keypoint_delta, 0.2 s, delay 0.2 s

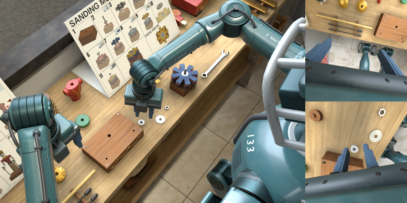R -13 908 562, 1 100 0, 99 0 -15, 33. L -203 698 302, 0 100 0, 63 0 78, 110. Base. Camera 952, 1 83 56, 100 -2 0

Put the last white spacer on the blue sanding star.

R499502499499500499499500499 L500500500 B500500500
